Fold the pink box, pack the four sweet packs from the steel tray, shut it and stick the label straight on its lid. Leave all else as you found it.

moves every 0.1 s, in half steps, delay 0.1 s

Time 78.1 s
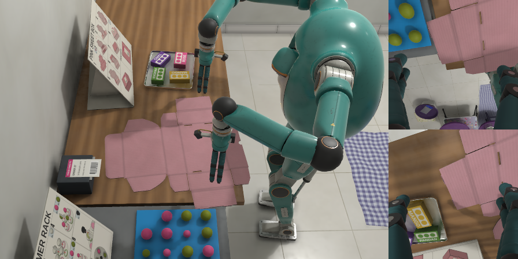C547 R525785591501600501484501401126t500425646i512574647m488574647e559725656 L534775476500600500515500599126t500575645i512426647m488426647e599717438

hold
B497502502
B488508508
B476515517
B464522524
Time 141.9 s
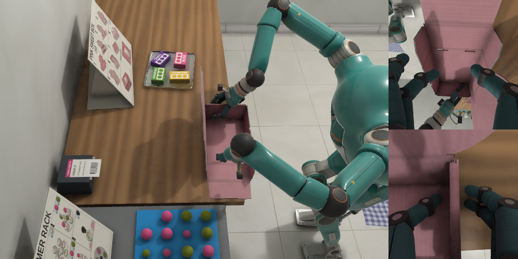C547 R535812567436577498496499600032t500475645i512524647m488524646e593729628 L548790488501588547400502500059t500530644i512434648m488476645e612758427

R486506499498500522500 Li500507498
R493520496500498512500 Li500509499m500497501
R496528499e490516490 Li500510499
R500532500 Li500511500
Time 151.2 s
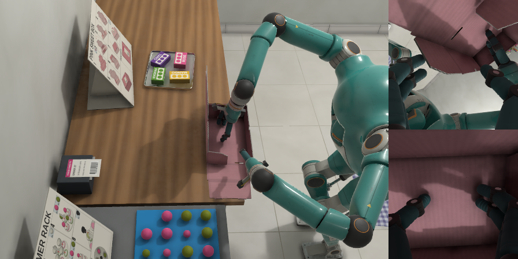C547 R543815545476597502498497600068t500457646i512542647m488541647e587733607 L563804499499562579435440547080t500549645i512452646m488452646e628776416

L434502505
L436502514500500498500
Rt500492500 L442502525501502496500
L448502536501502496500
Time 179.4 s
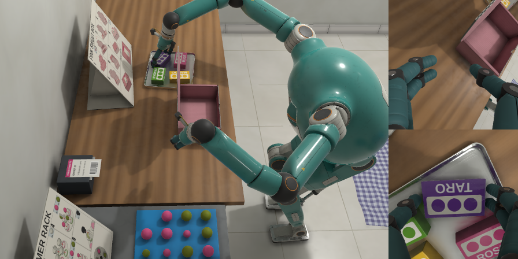C547 R476813652478597513550500586095t500443645i512555647m488555647e557742671 L505777504477576561574472562048t500533645i512469646m488468647e581767445

Rm500495500
Ri500495500m500495500
Rt500499500i500495500m500495500
Rt500497500i500499500m500499500
Rt500502500i500498500m500497500
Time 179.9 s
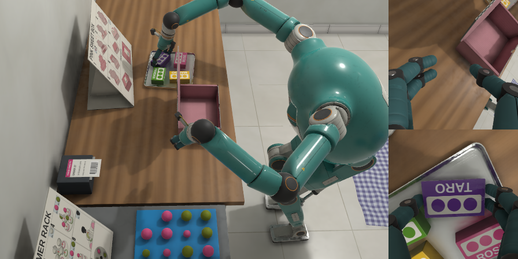C547 R476813652478597513550500586086t500448645i512551647m488551646e557742671 L505777504477576561574472562048t500533645i512469646m488468647e581767445

Rt500508500i500497500m500496500
Rt500509501i500494501m500494501
R500498500t500509500i500491500m500491500
R500484500
R500464500t500508500m500491500
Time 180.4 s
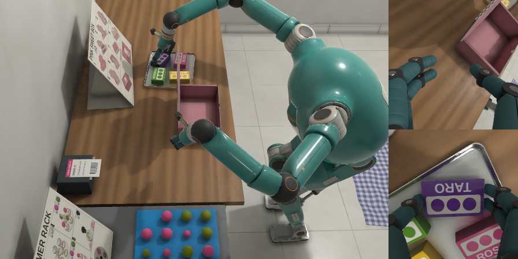C547 R476812652478597513550500586083t500449645i512549647m488549647e557741671 L505777505477576561574472562048t500533645i512468646m488468647e581767445

R500442500t500509500i500493500m500492500e507474495
R505432495m500493500e509470496
R535444477500494500500e527466516
R570464459500488500500
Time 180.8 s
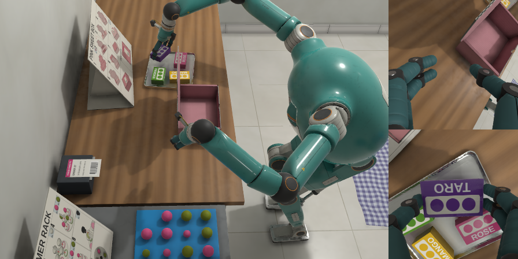C547 R479799650477597513549500587083t500449645i512549647m488549647e561735672 L505777504477576561574472562048t500533645i512468646m488468647e581767445

R583472452500486500500
R586474450500486498500
R586474450500486498500
R586474450500486498500
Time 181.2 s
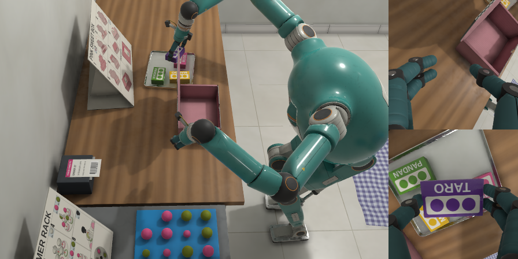C547 R498793639476596511539500592083t500449645i512549647m488549647e570730680 L505777504477576561574472562048t500533645i512468646m488468647e581767445

R586474450498488500500
R582476447498488500500
R576482440500486498500
R565486430500484498500e492496490
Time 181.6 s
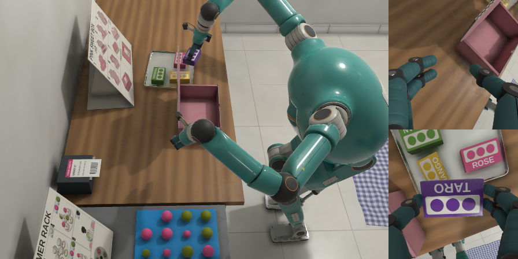C547 R517788627475596508529500596083t500449645i512549647m488549647e575728683 L505777505477576561574472562048t500533645i512469646m488468647e581767445

R547494418498484498500e473500474
R530502410498486498500
R510504402500486500500
R492506398500486500500
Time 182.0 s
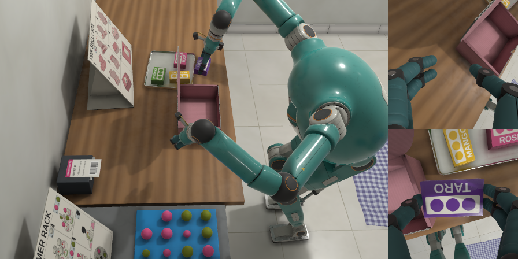C547 R524788608474596505518500598083t500449645i512549647m488549647e567726674 L505777505477576561574472562048t500533645i512469646m488468647e581767445

R484506399498486498500
R482506400498486500500e456492417
R482506400500484502500e462492415
R482506400500484500500e465498413
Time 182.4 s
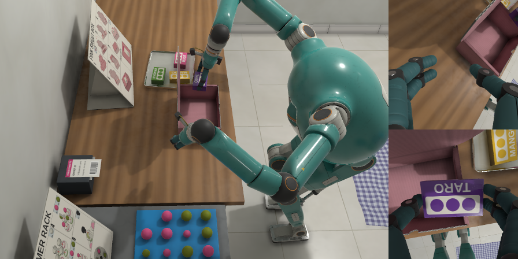C547 R520789586474597502507500600083t500449645i512549647m488549647e557724655 L505777505477576561574472562048t500533645i512469646m488468647e581767445

R482506400500486500500e469504414
R482508407498486502500e476506420
R489506443
hold
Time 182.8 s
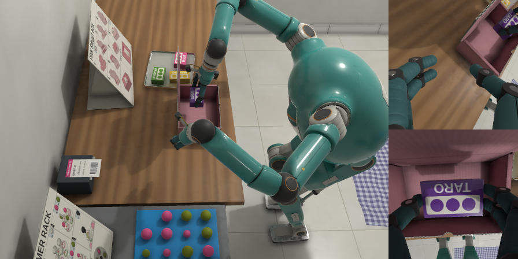C547 R517791567474597500498500600083t500449645i512549647m488549647e552726639 L505778504477576561574472562048t500533645i512468646m488468647e581767445

R500498502500500500500
hold
hold
hold
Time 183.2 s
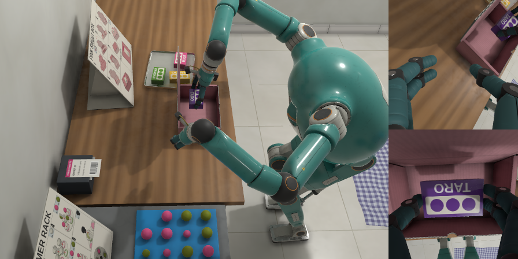C547 R517791567474597500498500600083t500449645i512549647m488549647e552726638 L505777504477576561574472562048t500533645i512468646m488468647e581767445

hold
R502498500
hold
R502498500
hold
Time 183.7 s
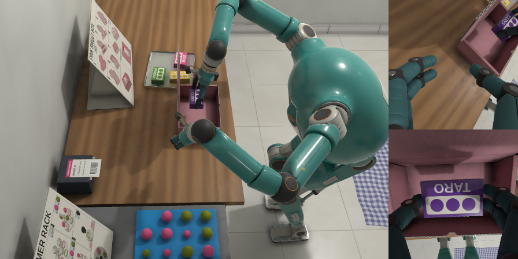C547 R517790567474597500498500600083t500449645i512549647m488549647e552725639 L505777504477576561574472562048t500533645i512469646m488468647e581767445

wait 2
R489516502
R479538502
R483570503
R496590501
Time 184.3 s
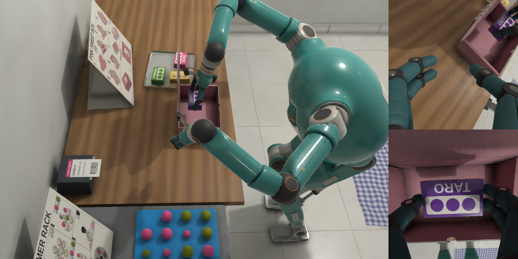C547 R515796568474597500498500600083t500449645i512549647m488549647e549730638 L505777504477576561574472562048t500533645i512469646m488468647e581767445

R502582500
R502558498t500507500i500495500m500495500
R502530500t500502500i500498500m500498500
Rt500499500i500501500m500501500
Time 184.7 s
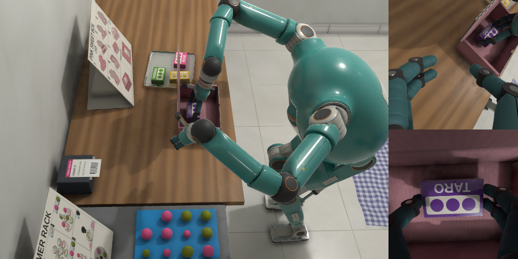C547 R515812568475597500498500600083t500449645i512549647m488549647e547736637 L505777504477576561574472562048t500533645i512468646m488468647e581767445

R500500500t500498500i500502500m500502500
Rt500497500i500504500m500504500
Rt500496500i500505500m500504500
Rt500495500i500506500m500506500
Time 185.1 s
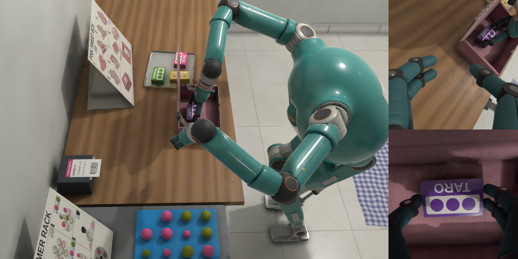C547 R515812568474597500498500600089t500446645i512552647m488552647e547736638 L505777504477576561574472562048t500533645i512468646m488468647e581767445

Ri500504500
Rt500498500
hold
hold
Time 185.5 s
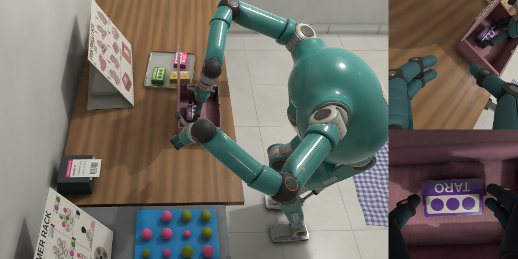C547 R515812568474597500498500600098t500442645i512556647m488557647e547736638 L505777504477576561574472562048t500533645i512469646m488468647e581767445

hold
R502492500
R508462500e510476502
R515430499e519456506
R518414500
R519418508t500501500i500499500m500499500
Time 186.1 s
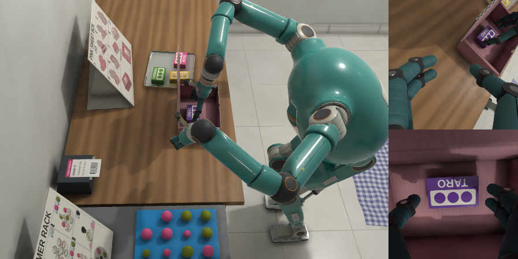C547 R517802568474597500498500600098t500442645i512556647m488557647e550729639 L505777504477576561574472562048t500533645i512468646m488468647e581767445

R517446546501502496500
R517476585500502492500t500501500
R516488603500504492500
R515488605500504492500e539498592
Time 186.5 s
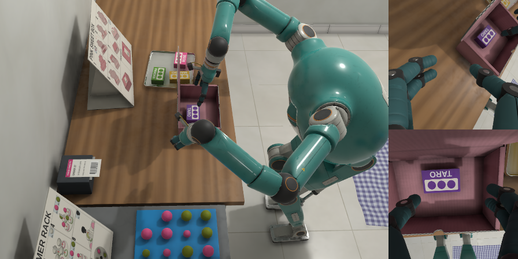C547 R521792580477597500499500600096t500443645i512556647m488556647e555726654 L505777504477576561574472562048t500533645i512468646m488468647e581767445

R516488603500504490500
R516488603500504490500
R508492604502504490500
R500494602502504492500
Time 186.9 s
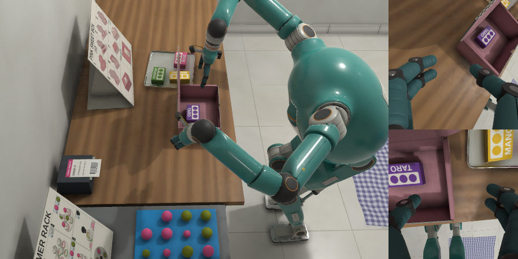C547 R524789603484599500502501600096t500443645i512556647m488556647e565728673 L505777504477576561574472562048t500533645i512469646m488468647e581767445

R490500600500504492500
R478506600500504490500e536516546
R466510597500504490500
R459512594502504490500
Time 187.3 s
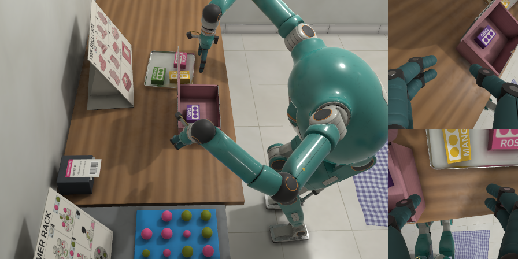C547 R521789625490600500505501600096t500443645i512556647m488556647e573733684 L505777505477576561574472562048t500533645i512469646m488468647e581767445

R455516593502504492500
R453516592500504492500
R452514594500504492500
R456514587502504492500e493508496
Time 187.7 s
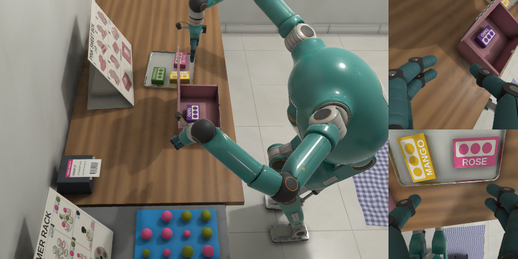C547 R510792646497600500508501600096t500443645i512556647m488556647e574737687 L505777504477576561574472562048t500533645i512469646m488468647e581767445

R473510554
hold
hold
hold
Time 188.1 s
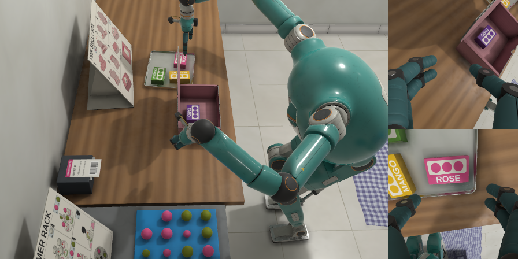C547 R506794655500600500510500600096t500443645i512556647m488556647e573737686 L505777504477576561574472562048t500533645i512468646m488468647e581767445

hold
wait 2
R498500498
hold
hold
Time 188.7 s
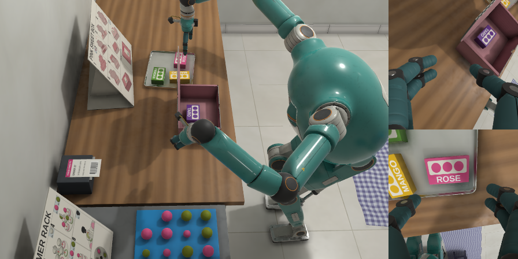C547 R505794655500600501510499600096t500443645i512556647m488556647e573737686 L505777504477576561574472562048t500533645i512469646m488468647e581767445

hold
R488520498
R475542493498498500500
R469550492
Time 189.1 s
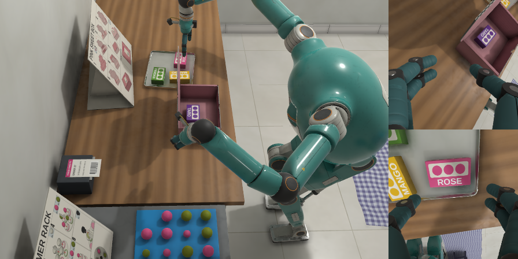C547 R503798654500600500509500600096t500443645i512556647m488556647e570739685 L505777504477576561574472562048t500533645i512468646m488468647e581767445

R471548492500496500500
R483542494
R495536497
R500534500
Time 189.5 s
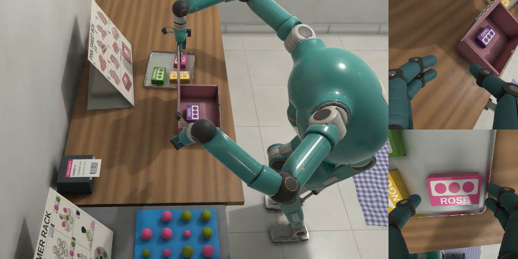C547 R499808653500600500507500600096t500443645i512556647m488556647e566742682 L505777504477576561574472562048t500533645i512468646m488468647e581767445

R502532500
R500520500
hold
hold
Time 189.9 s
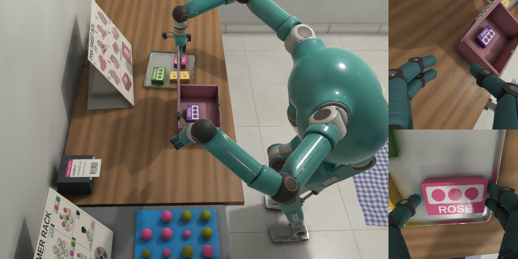C547 R499812653500600500507500600096t500443645i512556647m488556647e566744683 L505777504477576561574472562048t500533645i512468646m488468647e581767445

Rt500504500i500496500m500496500
Rt500505500i500495500m500495500
Rm500495500
Rt500503500i500495500m500495500
Rt500502500i500495500m500495500
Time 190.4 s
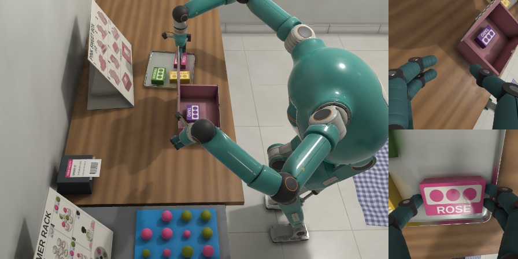C547 R499812653500600500507500600087t500447645i512551647m488551647e566744683 L505777504477576561574472562048t500533645i512469646m488468647e581767445

Rt500500501i500495500m500495500
Ri500499500m500499500
Rt500505500i500498500m500497500
Rt500510500i500496500m500495500
Ri500495500
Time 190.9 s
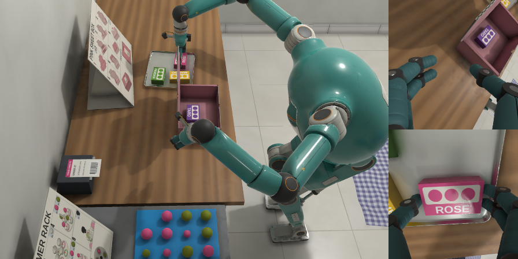C547 R499812653500600500507500600084t500448646i512549647m488549646e566744683 L505777504477576561574472562048t500533645i512469646m488468647e581767445

R502498500t500510500i500492500m500491500
R502482500i500491500
R500462500t500510500
R500442500e503476495
R503432495
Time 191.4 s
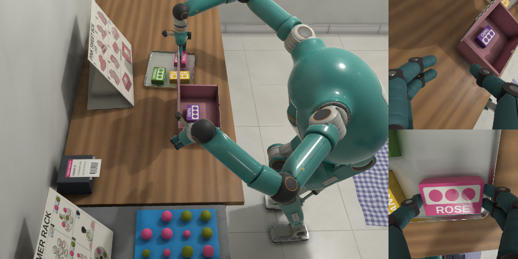C547 R499807653500600500507500600083t500448646i512548647m488548646e567741683 L505777505477576561574472562048t500533645i512469646m488468647e581767445

R523444468
R543464439500498500500
R554472425
R556472424500498500500
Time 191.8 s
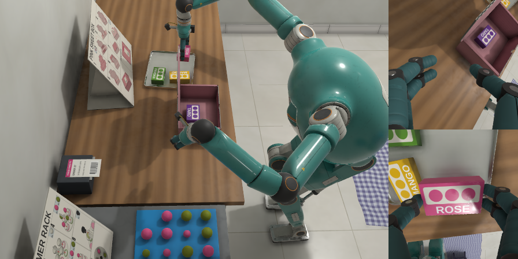C547 R505796644500600500507500600083t500448646i512548647m488548646e569737683 L505777505477576561574472562048t500533645i512469646m488468647e581767445

R554472425500496500500e502476490
R552474425
R547478420500498498500
R541482417500496498500
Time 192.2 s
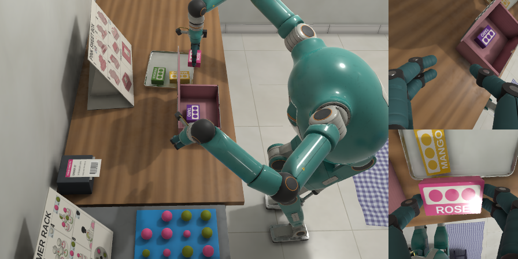C547 R517790627499600500505500600083t500448646i512548647m488548646e569732680 L505777505477576561574472562048t500533645i512469646m488468647e581767445

R536486415
R530490414498498500500e476478456
R523498409498498500500e470478445
R515500405500496500500
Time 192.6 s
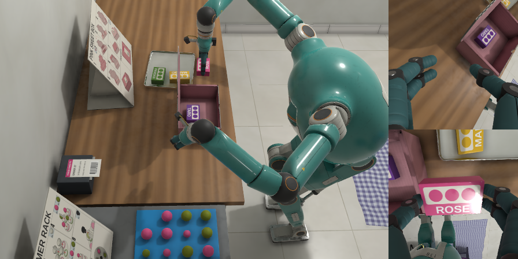C547 R525788609500600500503500600083t500448646i512548647m488548646e563728670 L505777505477576561574472562048t500533645i512469646m488468647e581767445

R511504404
R509506404498498500500
R511506404498498500500e471490423
R511506404500496500500
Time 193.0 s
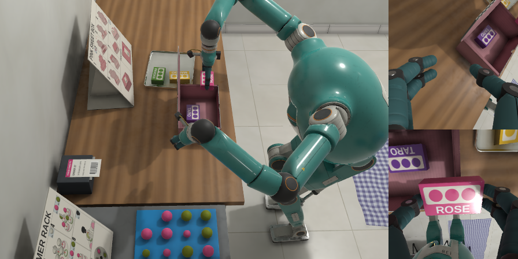C547 R528789587500600500500500600083t500448646i512548647m488548646e555726653 L505777505477576561574472562048t500533645i512469646m488468647e581767445

R509504404
R510504410498498502500
R507504446
R502502482
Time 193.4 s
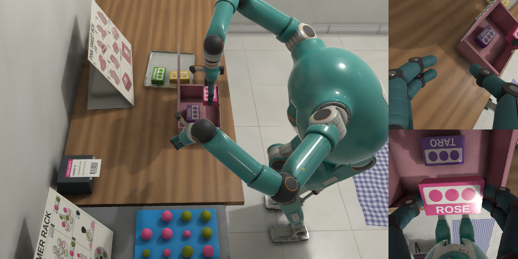C547 R530790568500600500498500600083t500448646i512548647m488548646e551726638 L505777504477576561574472562048t500533645i512468646m488468647e581767445

hold
hold
R499536504
R497572505e487526503
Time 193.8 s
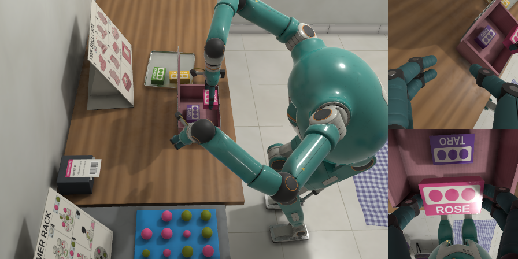C547 R530791567500600500498500600083t500448646i512548647m488548646e551727638 L505777505477576561574472562048t500533645i512468646m488468647e581767445

R497586505e486530499
R498578502
R496560501
R492538500t500508500i500494500m500494500
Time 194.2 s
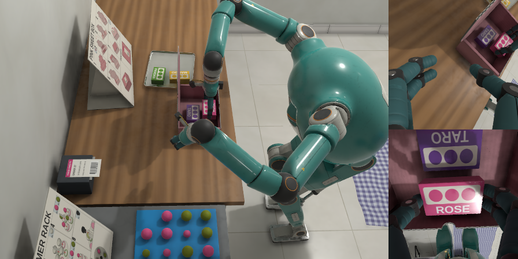C547 R530808568500600500498500600083t500448646i512548647m488548646e548734638 L505778505477576561574472562048t500533645i512468646m488468647e581767445

R494518501t500503500i500498500m500498500
Rt500499500i500501500m500501500
Rt500498500i500502500m500502500
Rt500497500i500503500m500503500
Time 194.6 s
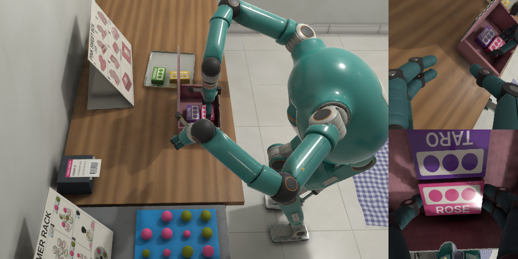C547 R529812568500600500499500600085t500447645i512549647m488549646e547735638 L505777504477576561574472562048t500533645i512468646m488468647e581767445

Rt500496500i500504500m500504500
Rt500495500i500506500m500507500
Rt500497500
hold
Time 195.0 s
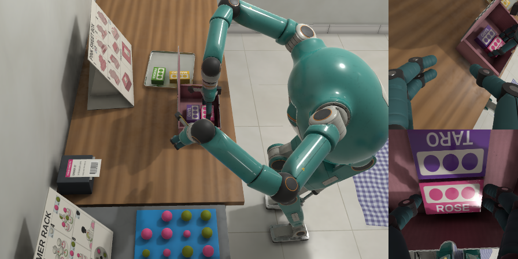C547 R529812568500600500499500600095t500442646i512554647m488555647e547735638 L505777504477576561574472562048t500533645i512468646m488468647e581767445

Ri500502500m500501500
hold
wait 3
R500492500
R500456500
